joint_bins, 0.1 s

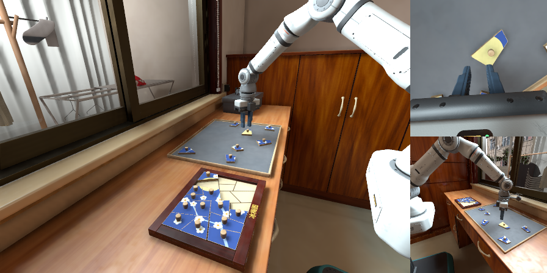R joints 21 46 86 1 49 11, 631 -220 65, -1 1 -100, -54 -84 0, 26. Torso joints 485. Camera 289 633 369, 53 -76 -37, -83 -56 -3

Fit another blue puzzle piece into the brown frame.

129 131 125 126 128 134 61 128
